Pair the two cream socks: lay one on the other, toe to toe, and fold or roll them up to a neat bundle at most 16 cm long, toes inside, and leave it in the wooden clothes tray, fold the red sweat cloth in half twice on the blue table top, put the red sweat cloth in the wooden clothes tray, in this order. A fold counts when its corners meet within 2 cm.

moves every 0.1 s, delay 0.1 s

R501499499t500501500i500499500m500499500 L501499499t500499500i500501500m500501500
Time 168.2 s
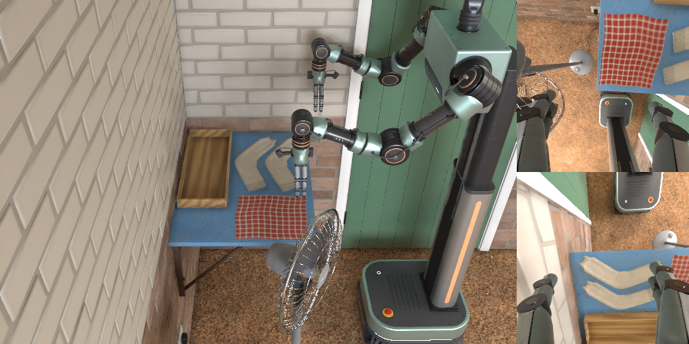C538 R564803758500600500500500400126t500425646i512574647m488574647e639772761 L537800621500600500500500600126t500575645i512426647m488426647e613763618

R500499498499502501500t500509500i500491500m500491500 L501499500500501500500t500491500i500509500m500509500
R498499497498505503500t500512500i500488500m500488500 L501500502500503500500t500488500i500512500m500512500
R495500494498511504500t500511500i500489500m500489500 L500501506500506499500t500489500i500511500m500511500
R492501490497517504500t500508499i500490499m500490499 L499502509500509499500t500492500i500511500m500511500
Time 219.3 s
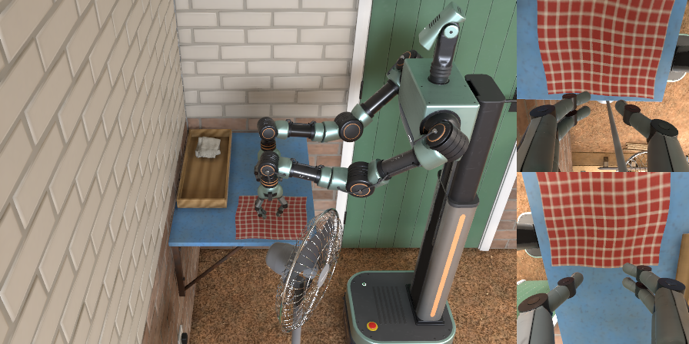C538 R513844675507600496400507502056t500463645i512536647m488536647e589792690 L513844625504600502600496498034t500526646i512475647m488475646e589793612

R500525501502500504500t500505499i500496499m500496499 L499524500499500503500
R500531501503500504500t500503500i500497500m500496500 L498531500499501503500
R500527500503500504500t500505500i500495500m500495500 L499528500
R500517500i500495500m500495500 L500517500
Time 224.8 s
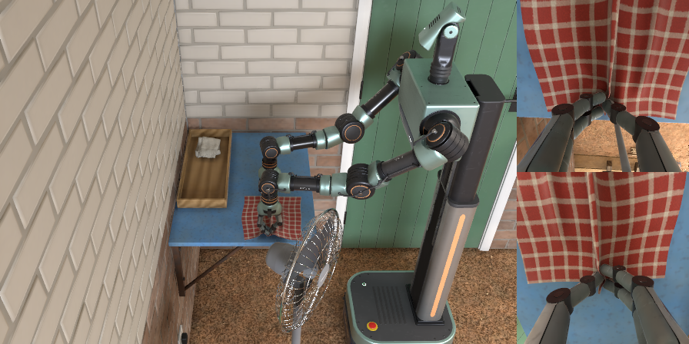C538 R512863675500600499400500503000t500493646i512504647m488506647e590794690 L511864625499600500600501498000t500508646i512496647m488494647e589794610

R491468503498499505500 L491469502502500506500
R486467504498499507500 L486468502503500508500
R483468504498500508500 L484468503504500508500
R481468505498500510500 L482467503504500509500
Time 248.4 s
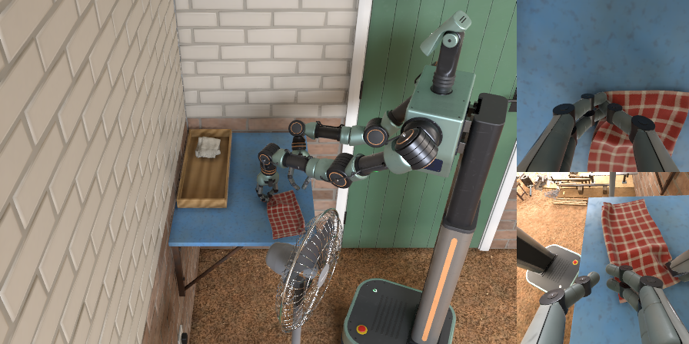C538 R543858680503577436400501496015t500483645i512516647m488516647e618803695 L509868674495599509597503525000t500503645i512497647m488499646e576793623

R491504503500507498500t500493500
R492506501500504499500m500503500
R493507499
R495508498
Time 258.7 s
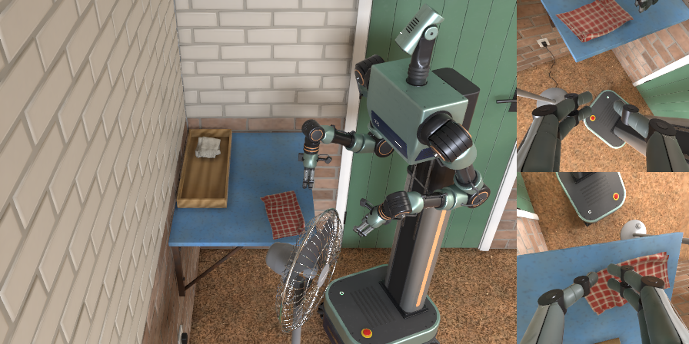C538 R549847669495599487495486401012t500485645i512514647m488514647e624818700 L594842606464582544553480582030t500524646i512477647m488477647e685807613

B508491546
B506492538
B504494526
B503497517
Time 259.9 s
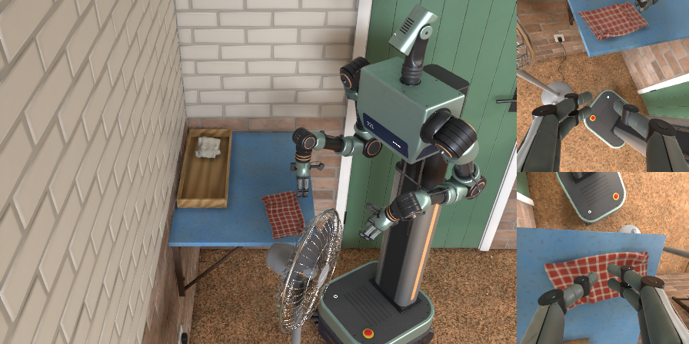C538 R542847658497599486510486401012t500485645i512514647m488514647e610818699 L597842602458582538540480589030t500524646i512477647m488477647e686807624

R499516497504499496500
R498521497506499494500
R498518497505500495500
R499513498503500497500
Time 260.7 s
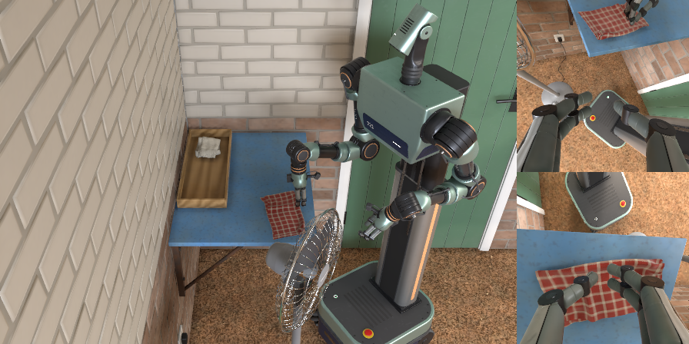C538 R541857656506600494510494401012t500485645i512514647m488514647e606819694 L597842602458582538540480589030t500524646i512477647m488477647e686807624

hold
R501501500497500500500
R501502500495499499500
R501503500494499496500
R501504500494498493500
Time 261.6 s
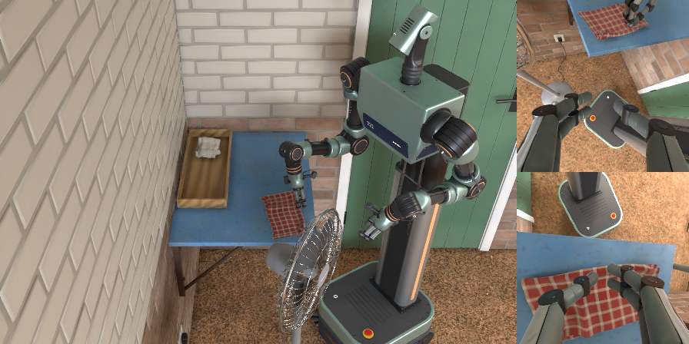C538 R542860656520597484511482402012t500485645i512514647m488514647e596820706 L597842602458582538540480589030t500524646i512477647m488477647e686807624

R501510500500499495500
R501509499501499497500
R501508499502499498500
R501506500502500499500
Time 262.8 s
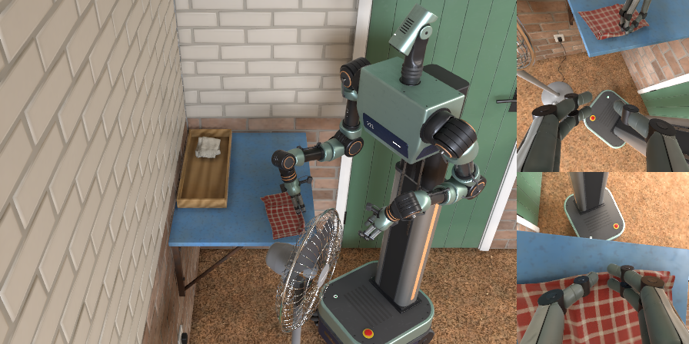C538 R542867656529595489512485402012t500485645i512514647m488514647e593820703 L596842602458582538540480589030t500524646i512477647m488477647e686807624

R503501500506500508500
R502501500504500505500
hold
R500500501
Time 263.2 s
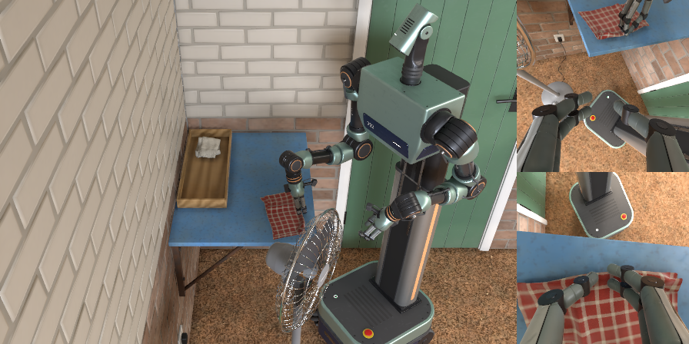C538 R543867656519598496513494401012t500485645i512514647m488514647e600820696 L597842602458582538540480589030t500524646i512477647m488477647e686807624

Rm500501500
hold
Rt500494500i500506499m500508499
R500501502501500500500t500485500i500515500m500518499
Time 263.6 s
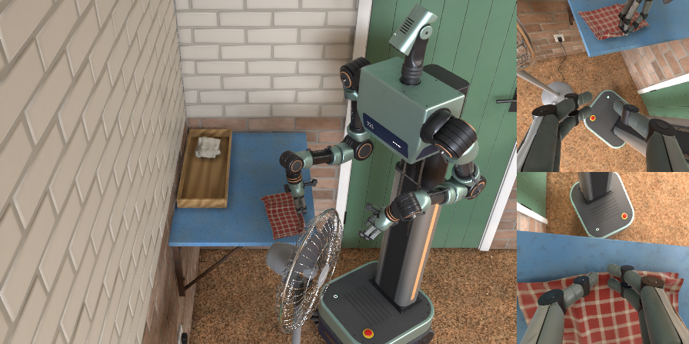C538 R543867656518598497513494401013t500485645i512514647m488514647e601820696 L597842602458582538540480589030t500524646i512477647m488477647e686807624

R500501503t500478500i500522500m500529498
R500500503501500500500t500477500i500522500m500528499
R500500504501500500500t500479499m500520499
R500500504t500484499m500505501
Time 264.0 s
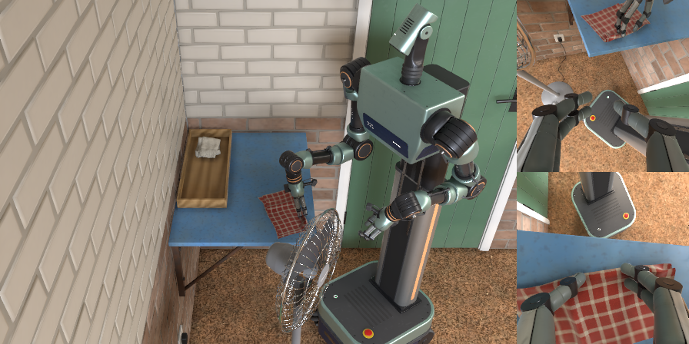C538 R543867657518598498513496401059t500463645i512536647m488541645e600820697 L597842602458582538540480589030t500524646i512477647m488477647e686807624

R500500503501500500500t500489499m500498501
R500499503m500495501
R500499503t500502501i500498500m500498501
R500500503t500512501i500494500m500495501
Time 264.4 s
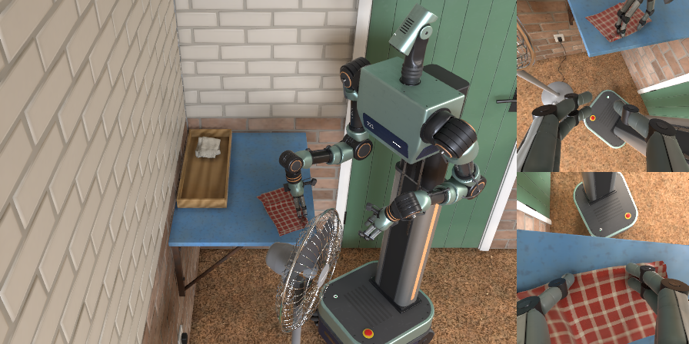C538 R542868658518598499513497401075t500450644i512540647m488543646e600820697 L597842602458582538540480589030t500524646i512477647m488477647e686807624

R500500503t500518500i500489499m500491500
R500500504t500518498i500489498m500488499
R500500504501500501500i500491499
R500500504t500496501i500505501m500499500
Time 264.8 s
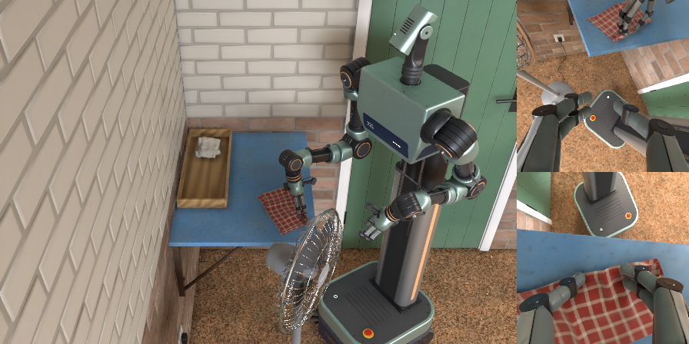C538 R542868659518598499513497401047t500469644i512530645m488535646e600820699 L597842602458582538540480589030t500524646i512477647m488477647e686807624

R500500503t500488502i500512502m500508501
R500500503i500512501m500510501
R500500503m500509501
R500500503m500508501
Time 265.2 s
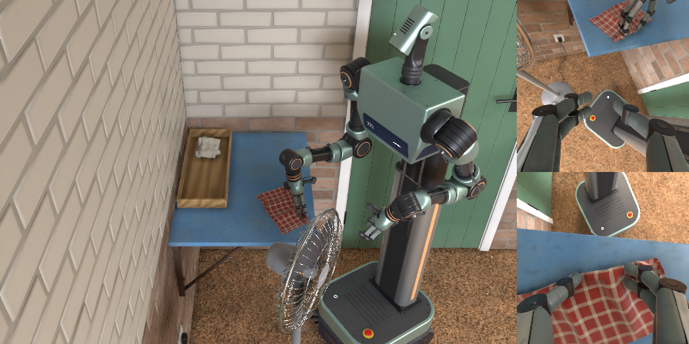C538 R542867661517598500513497401063t500460646i512539647m488539646e600820700 L597842602458582538540480589030t500524646i512477647m488477647e686807624

R500500503m500506500
R500500504501500500500m500504500
Rm500502500
hold
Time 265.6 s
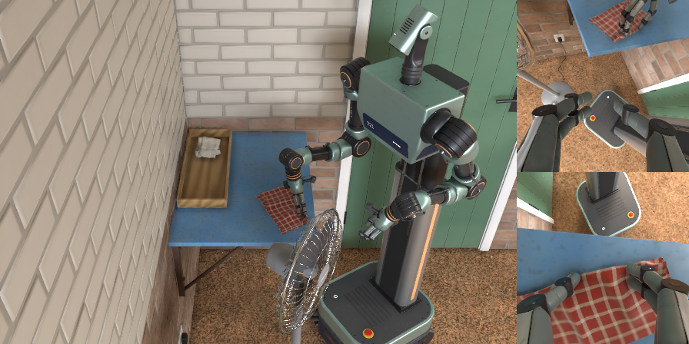C538 R542867662517598500513498401068t500458646i512541647m488546647e599820702 L597842602458582538540480589030t500524646i512477647m488477647e686807624

Rm500498500
Rm500497500
hold
R500499501t500507500i500493500m500494500
R500496501499500501500t500510500i500490500m500488500
R500492501498499503500t500505500i500495500m500488500
R500487502498498504500t500505500i500495500m500495500
R500483505498497504500i500497500m500495500
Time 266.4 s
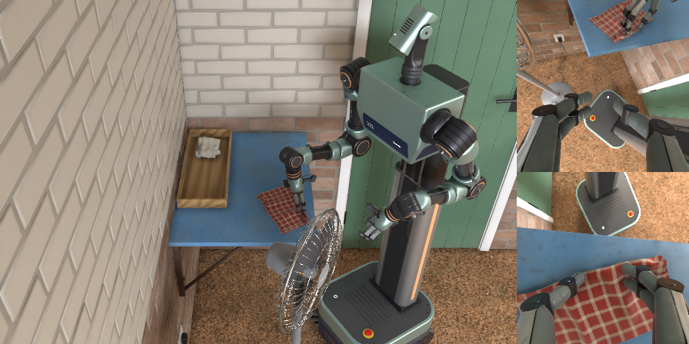C538 R542866662516599499514497401052t500466646i512534647m488536647e600820703 L596842602458582538540480589030t500524646i512477647m488477647e686807624

R497484510499493506500t500507498i500495499m500496499
R495486514500490507500t500501500i500498500m500498500
R494487517501488507500m500498500
R494488515501488507500
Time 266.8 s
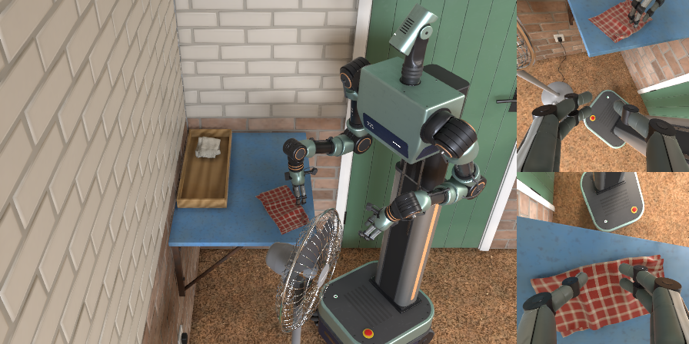C538 R540860666508600498523497403044t500470645i512530646m488531646e601819708 L597842602458582538540480589030t500524646i512477647m488477647e686807624

R496492511501491505500
R498495507501495502500
hold
hold
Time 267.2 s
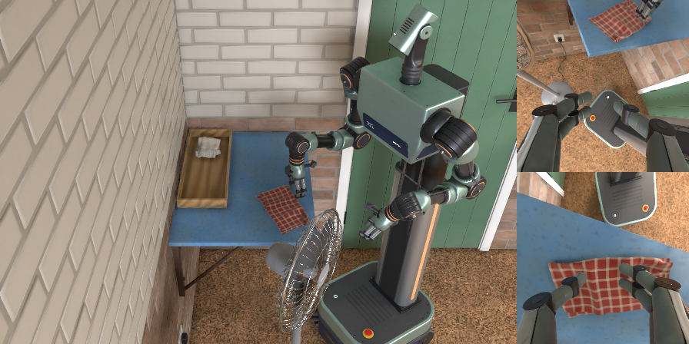C538 R538856671501600500536500407045t500468646i512531647m488530646e601818714 L597842602458582538540480589030t500524646i512477647m488477647e686807624

hold
R501504502498500500500
R502509503496500499500
R502511504495500499500
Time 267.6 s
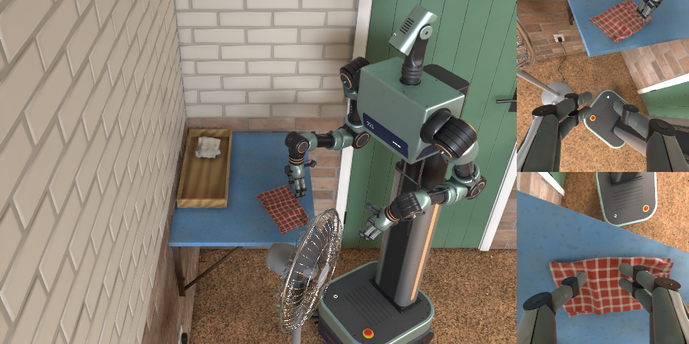C538 R538857672501600499536499407045t500468646i512531647m488530646e601818716 L597842602458582538540480589030t500524646i512477647m488477647e686807624

R502511504494501498500
R503510504495501498500
R502508503496500499500
R500509500
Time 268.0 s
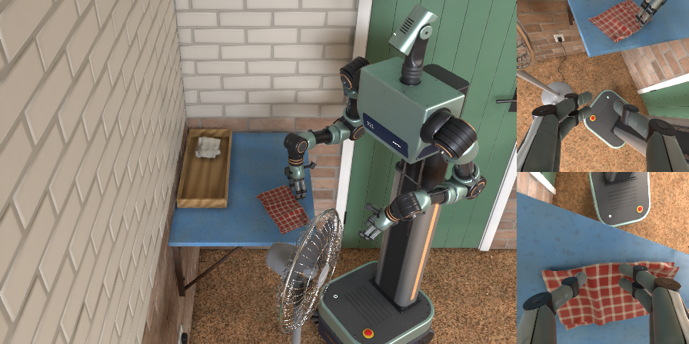C538 R539862673503600492535491407045t500468646i512531647m488530646e599815726 L597842602458582538540480589030t500524646i512477647m488477647e686807624

R498510499
R497510498
R497509499
R499505499
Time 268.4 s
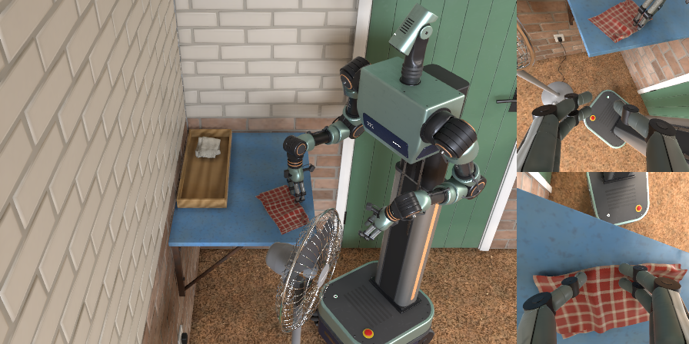C538 R538866673504599490536490407045t500468646i512531647m488530646e599815727 L597842602458582538540480589030t500524646i512477647m488477647e686807624

R500500500
R501495500
R501491501
R501489507
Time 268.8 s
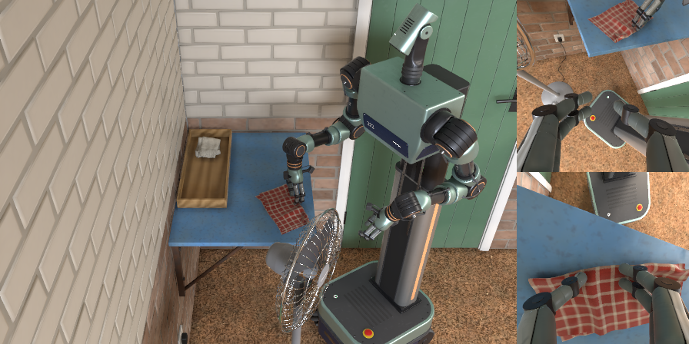C538 R538866673503599490536490407045t500468646i512531647m488530646e599815727 L597842602458582538540480589030t500524646i512477647m488477647e686807624

R501491512
R500499509
R498507503
R497510499
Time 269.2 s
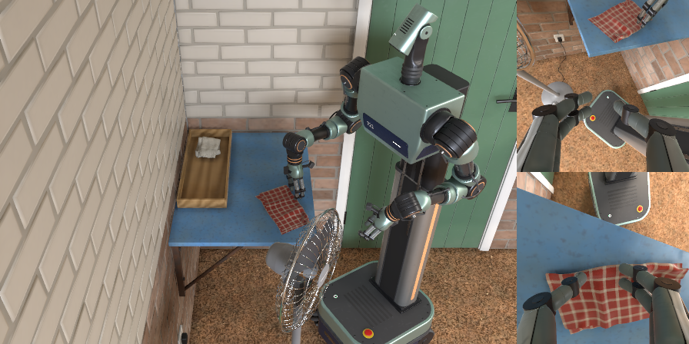C538 R538864676503599490536490407045t500468646i512531647m488530646e596812733 L597842602458582538540480589030t500524646i512477647m488477647e686807624

R498508498
R499505499
hold
hold
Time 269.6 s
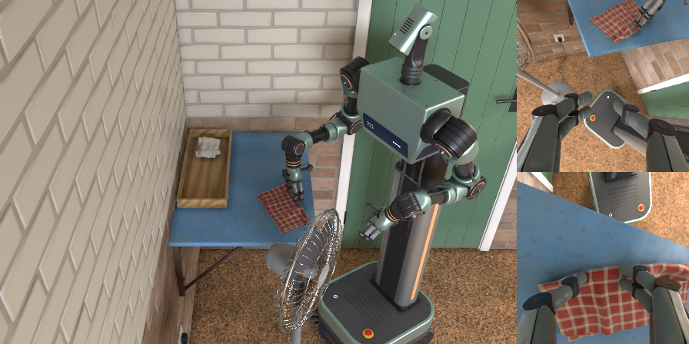C538 R537867676503599490536490407045t500468646i512531647m488530646e596813732 L597842602458582538540480589030t500524646i512477647m488477647e686807624

hold
hold
R500495499
R501490500
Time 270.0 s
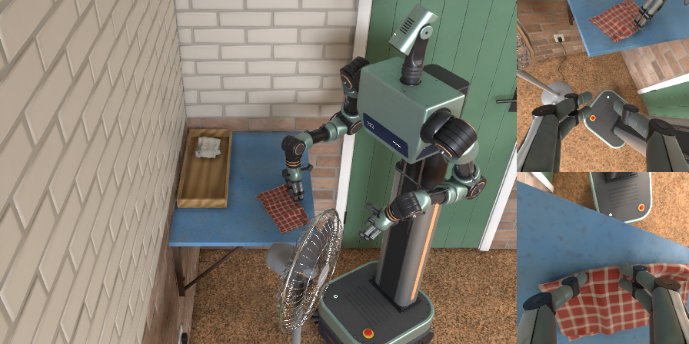C538 R537867676503599491536490407045t500469646i512531647m488530646e596813732 L597842602458582538540480589030t500524646i512477647m488477647e686807624

R502489506499500499500
R502492510
R500500507
R498507502
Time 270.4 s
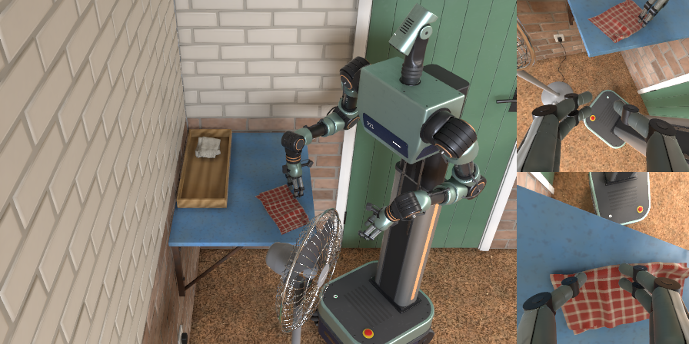C538 R537863679504599490536489407045t500468646i512531647m488530646e594810737 L597842602458582538540480589030t500524646i512477647m488477647e686807624

R497510498
R497509498
R498505499
R500501500
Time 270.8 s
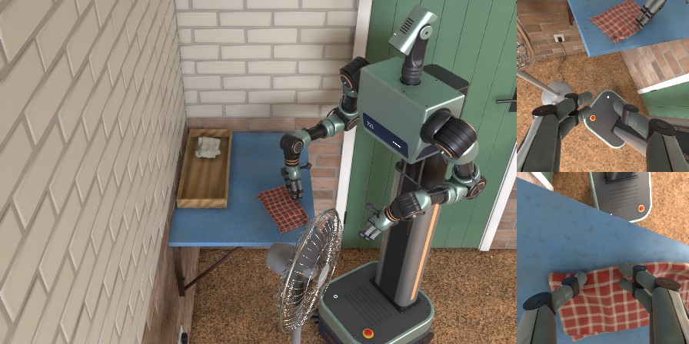C538 R536867678504599490536489407045t500469646i512531647m488530646e594811736 L597842602458582538540480589030t500524646i512477647m488477647e686807624

R500496500499500500500
R500491501
R501489506
R502491511
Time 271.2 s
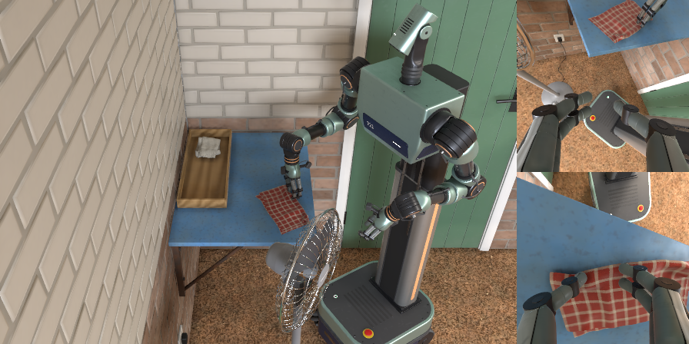C538 R536865679504599489535488407045t500468646i512531647m488530646e593810738 L596842602458582538540480589030t500524646i512477647m488477647e686807624

R500499508
R498507502
R497510498
R497508498
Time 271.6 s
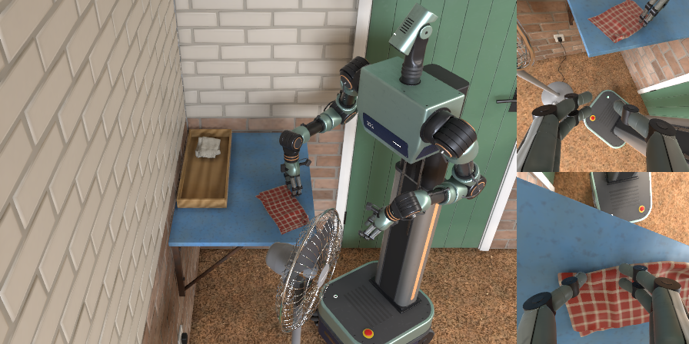C538 R535866682504599489535488407045t500468646i512531647m488530646e591807742 L597842602458582538540480589030t500524646i512477647m488477647e686807624

R498504499
hold
R500502500
Rt500499500
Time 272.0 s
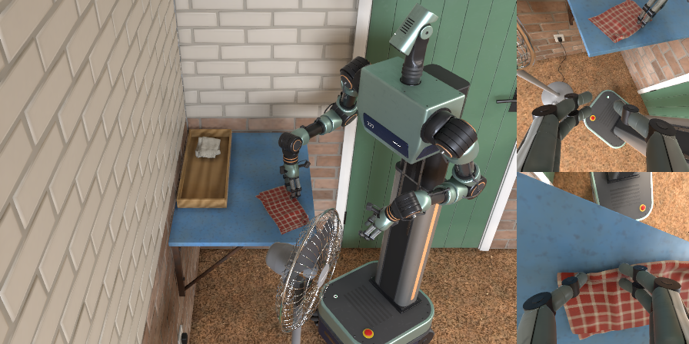C538 R535867681504599489535489407045t500469645i512531647m488530646e591808741 L597842602458582538540480589030t500524646i512477647m488477647e686807624

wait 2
R500498499t500504500i500495500m500495500
R501493499
R502488495501500500500i500495500
R503485491503501501500t500504500i500495500m500495500
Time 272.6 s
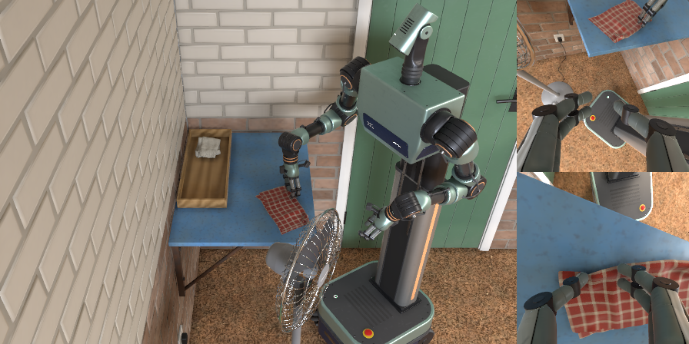C538 R535866681504599489535488407039t500472645i512527647m488527646e591808741 L597842602458582538540480589030t500524646i512477647m488477647e686807624

R506487481505503502500t500504500i500495500m500495500
R508492475507504503500t500504500
R508495476506503502500t500504499i500496499m500497499
R506496483505502501500t500502500i500499500m500499500
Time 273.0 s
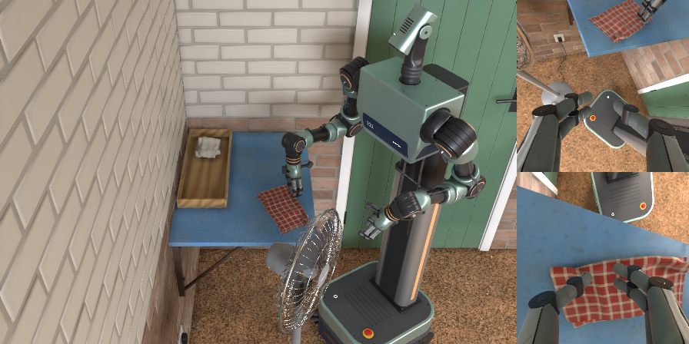C538 R537861675501600496532495405029t500476645i512522647m488522646e598815725 L596842602458583538540480589030t500524646i512477647m488477647e686807624

R504498492t500504499i500496499m500497499
Rt500499501i500501501m500501501
Rt500503500i500497500m500498500
R500500501t500498501i500501501m500501501
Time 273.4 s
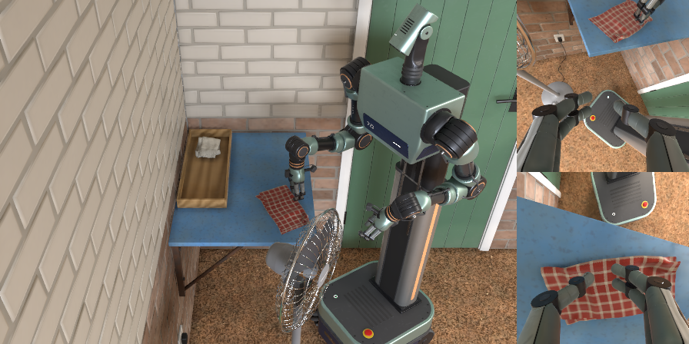C538 R538860670500600500531500405024t500479645i512520646m488520646e603818713 L597842602458582538540480589030t500524646i512477647m488477647e686807624

Ri500501500
hold
R501500500500501500500t500499500
R500502500501501501500
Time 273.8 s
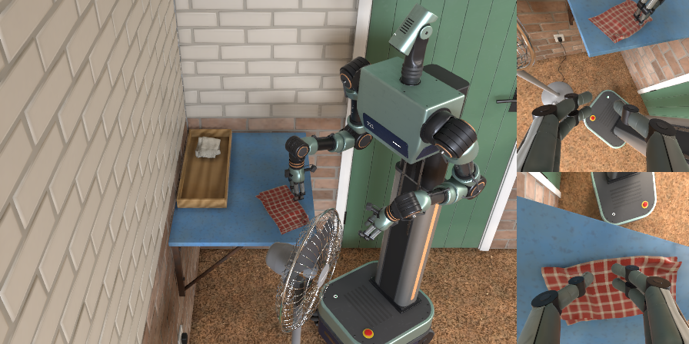C538 R538861670500600500531500405026t500478645i512520647m488521647e603818713 L597842602458582538540480589030t500524646i512477647m488477647e686807624

R500506500502502501500
R500510500503503501500
R500512499503503501500
R501511499503503501500
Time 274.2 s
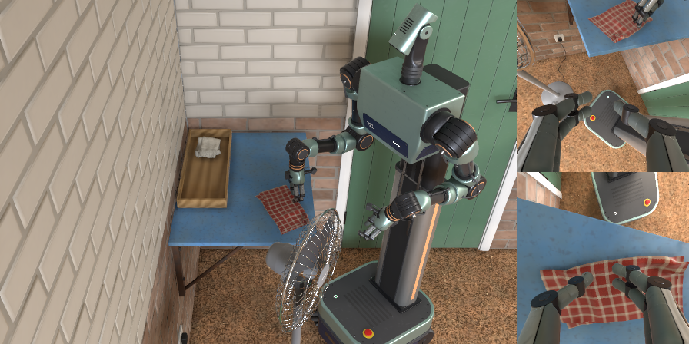C538 R538863670499600503528503404026t500478645i512521647m488521647e605818710 L597842602458582538540480589030t500524646i512477647m488477647e686807624

R501509500
R500506501
R500503501
hold
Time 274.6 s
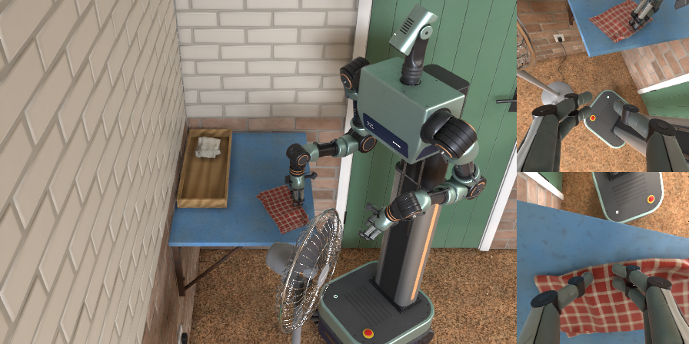C538 R538867670499600505525505403026t500478645i512521647m488521647e606818708 L597842602458582538540480589030t500524646i512477647m488477647e686807624

hold
R500501502499500500500t500492500i500510500m500510500
R500502503t500483500i500521499m500521499
R499501504499500500500t500482500i500527499m500527499
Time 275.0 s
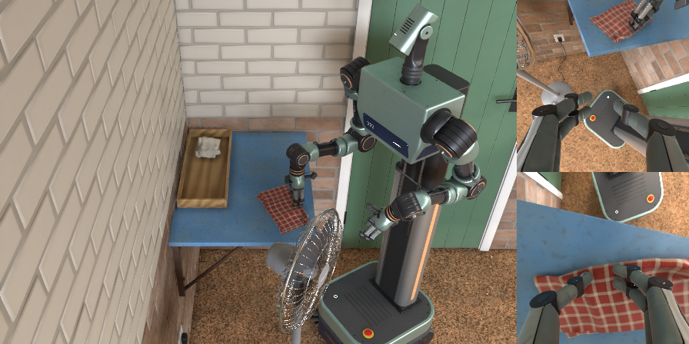C538 R538868671499600504525504403033t500474645i512524646m488523646e606818709 L597842602458582538540480589030t500524646i512477647m488477647e686807624

R499501503t500487500i500525499m500526499
R500501503i500519499m500520499
R500501503500500499500
R500501503i500506500m500506500
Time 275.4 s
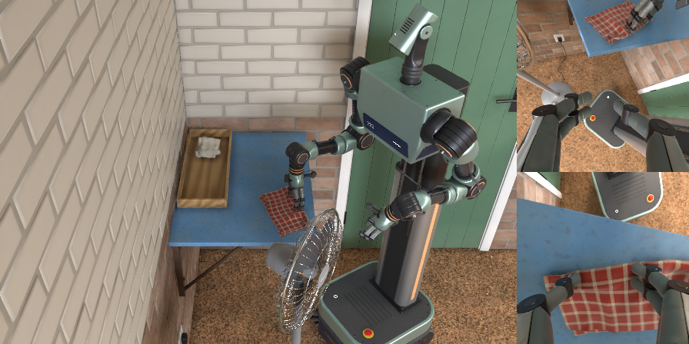C538 R538868672499600503525503403074t500459646i512550645m488549645e605818712 L597842602458582538540480589030t500524646i512477647m488477647e686807624

R499501503500500500500t500505499i500496501m500496501
R500500503t500511499i500487502m500487502
R500500503500500500500t500518497i500479501m500480501
R500501503t500518496i500479499m500480499
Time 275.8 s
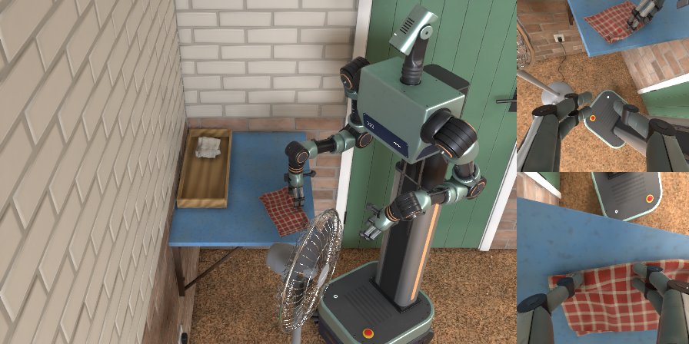C538 R537868673499600502525502403065t500465645i512547646m488546646e604818715 L597842602458582538540480589030t500524646i512477647m488477647e686807624

R499501504t500512498i500485499m500485499
R499501504t500506500i500491499m500490499
R500500504500500500500t500501501m500495500
R500500503t500500502i500498501
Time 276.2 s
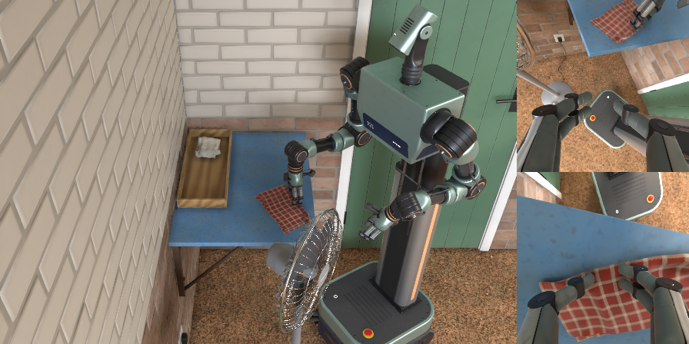C538 R537868674499600502525502403032t500480643i512529645m488529645e603817717 L597842602458582538540480589030t500524646i512477647m488477647e686807624

R500500503t500499502m500499501
Rt500499502
Rt500499501
hold
